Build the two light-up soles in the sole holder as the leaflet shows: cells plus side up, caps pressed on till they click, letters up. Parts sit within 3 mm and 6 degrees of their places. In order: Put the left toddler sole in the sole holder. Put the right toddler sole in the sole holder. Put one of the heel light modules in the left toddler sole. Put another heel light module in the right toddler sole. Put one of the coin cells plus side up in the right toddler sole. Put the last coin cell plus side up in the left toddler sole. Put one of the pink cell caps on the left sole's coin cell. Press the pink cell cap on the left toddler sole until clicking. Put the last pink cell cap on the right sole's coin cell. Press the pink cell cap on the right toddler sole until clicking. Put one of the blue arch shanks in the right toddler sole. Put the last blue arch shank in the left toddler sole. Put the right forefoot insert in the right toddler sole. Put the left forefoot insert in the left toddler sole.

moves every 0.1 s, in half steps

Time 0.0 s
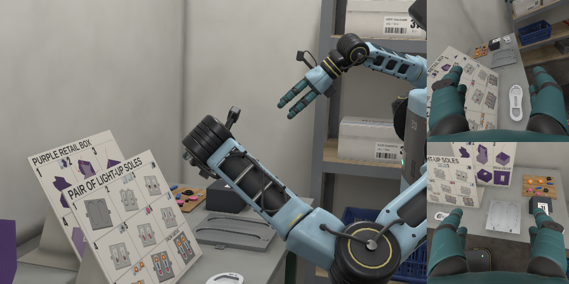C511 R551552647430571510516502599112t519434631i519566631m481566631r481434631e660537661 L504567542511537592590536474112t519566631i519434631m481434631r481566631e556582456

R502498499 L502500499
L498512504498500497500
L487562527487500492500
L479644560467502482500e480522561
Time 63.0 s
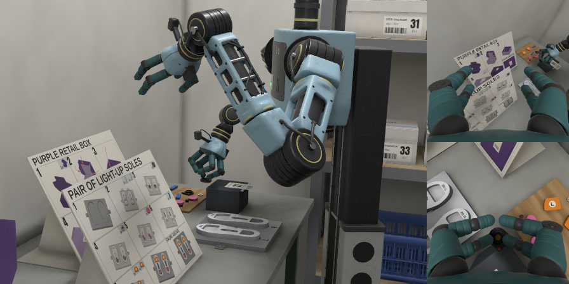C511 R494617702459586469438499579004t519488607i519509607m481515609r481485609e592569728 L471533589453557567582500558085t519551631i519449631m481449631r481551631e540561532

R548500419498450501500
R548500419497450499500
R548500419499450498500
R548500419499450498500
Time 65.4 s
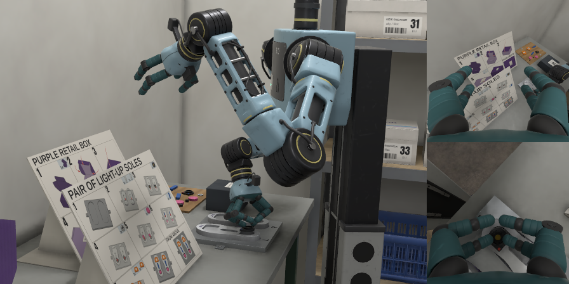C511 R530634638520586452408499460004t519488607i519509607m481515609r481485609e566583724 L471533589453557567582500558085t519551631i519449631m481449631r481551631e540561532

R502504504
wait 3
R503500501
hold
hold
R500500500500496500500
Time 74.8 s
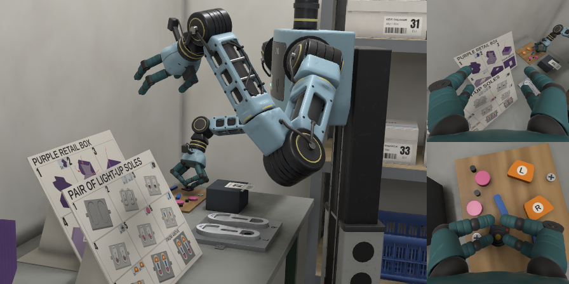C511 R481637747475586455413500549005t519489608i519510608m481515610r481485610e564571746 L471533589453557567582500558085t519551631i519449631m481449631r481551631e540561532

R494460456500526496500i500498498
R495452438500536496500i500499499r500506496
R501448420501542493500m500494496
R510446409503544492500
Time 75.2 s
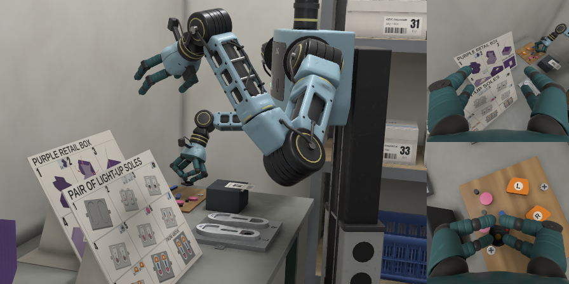C511 R480629737469587462424502565003t519490607i519509607m481515610r481485610e570572742 L471533589453557567582500558085t519551631i519449631m481449631r481551631e540561532

R517444401504544489500
R522446394506542488500
R529450389506538488500
R532456387507534486500
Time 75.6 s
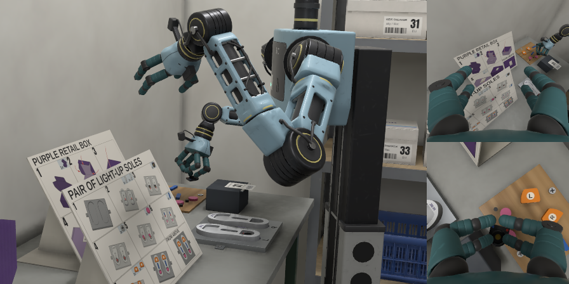C511 R484620720467590473442504581003t519490607i519509607m481515610r481485610e577574736 L471533589453557567582500558085t519551631i519449631m481449631r481551631e540561532

R537462387507530486500
R539468386507528483500
R540478385507526483500
R542486384509524482500
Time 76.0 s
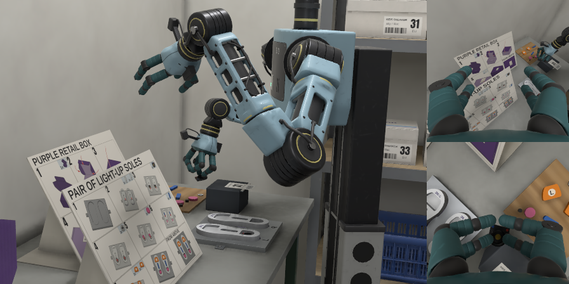C511 R490616701472594482457504590003t519490607i519509607m481515610r481485610e579577729 L471533589453557567582500558085t519551631i519449631m481449631r481551631e540561532

R542498384509522482500
R542508384508520485500
R544526388507522488500
R547538395505524491500
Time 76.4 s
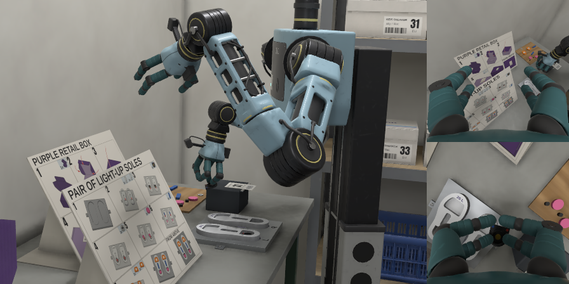C511 R497618682479597491469502595003t519490607i519509607m481515610r481485610e577581719 L471533589453557567582500558085t519551631i519449631m481449631r481551631e540561532

R557552411503528501500
R568558425501532511500
R581558448499534521500e595446494
R591550468498534528500e603428511
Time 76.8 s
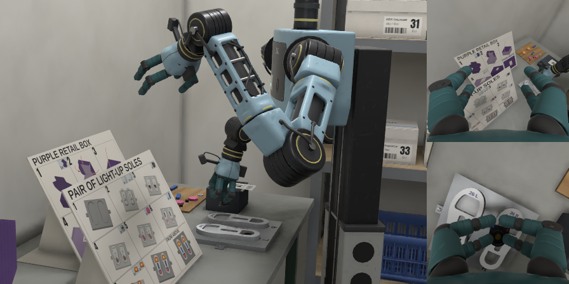C511 R508627670472596497487500599003t519490607i519509607m481515610r481485610e587578712 L471533589453557567582500558085t519551631i519449631m481449631r481551631e540561532

R598540486498532532500e602412524
R598530497498528532500e594406526
R590522503499520529500e569418533
R578518505499514525500e543438539
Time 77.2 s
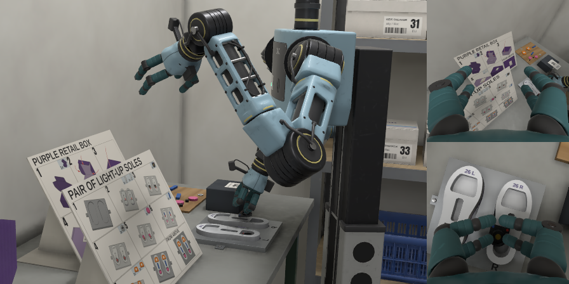C511 R523632669455589502503500600003t519490607i519509607m481515610r481485610e602564716 L472533589453557567582500558085t519551631i519449631m481449631r481551631e540561532

R561518506500510518500e524458533
R547518506500508513500e516470519
R529514506
hold
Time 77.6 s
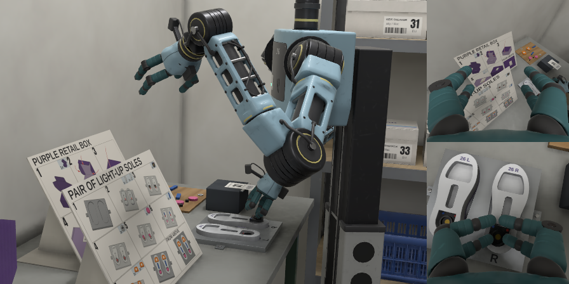C511 R530635670449586504507500600003t519490607i519509607m481515610r481485610e606558720 L472533589453557567582500558085t519551631i519449631m481449631r481551631e540561532

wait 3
R501500502
hold
R500502504
hold
hold
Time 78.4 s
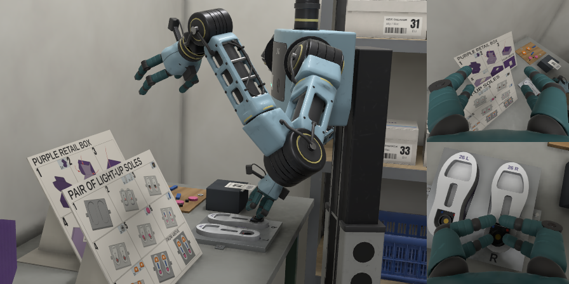C511 R531635670449586504507500600003t519490607i519509607m481515610r481485610e606558720 L472533589453557567582500558085t519551631i519449631m481449631r481551631e540561532

hold
R499500503500498500500
R498502505500496500500
R498506505
R500510504
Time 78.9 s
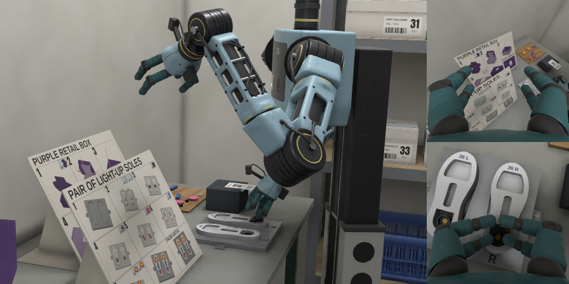C511 R530636670449586503506500600003t519490607i519509607m481515610r481485610e605558721 L472533589453557567582500558085t519551631i519449631m481449631r481551631e540561532

R499512503
R501512502
hold
hold
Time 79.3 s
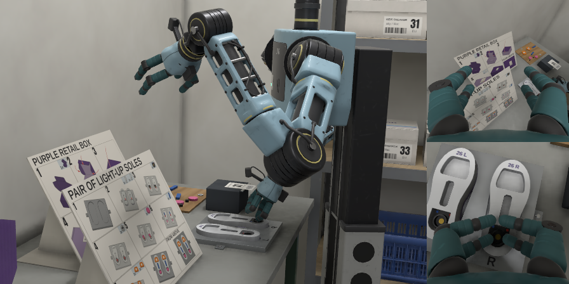C511 R530638671449586503506500600003t519490607i519509607m481515610r481485610e605558721 L472533589453557567582500558085t519551631i519449631m481449631r481551631e540561532

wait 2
Rt500499500i500501500r500505496
Rt500496501i500504501m500498498r500502498
Rt500492502i500508502m500502499r500498499
Rt500492501i500509502m500504499r500496499
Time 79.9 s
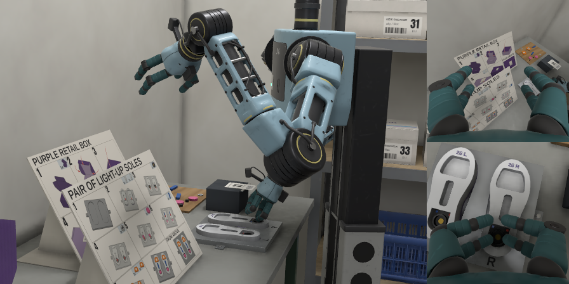C511 R530638671449586503506500600012t519485608i519513608m481515609r481484609e605558721 L472533589453557567582500558085t519551631i519449631m481449631r481551631e540561532

Rt500494501m500504500r500496500
Ri500504501
hold
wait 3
R487488504500502500500
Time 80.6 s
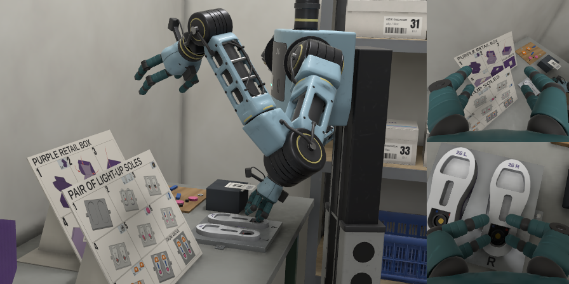C511 R530638671449586503506500600021t519481609i519519609m481519609r481481609e605558721 L472533589453557567582500558085t519551631i519449631m481449631r481551631e540561532

R469476510i500499500m500499500r500501500
R440466522500506496500t500502499i500497498m500496498r500504498
R417460535501510493500t500501500i500499500m500499500r500501500e471538496
R402458549500512491500e460550495
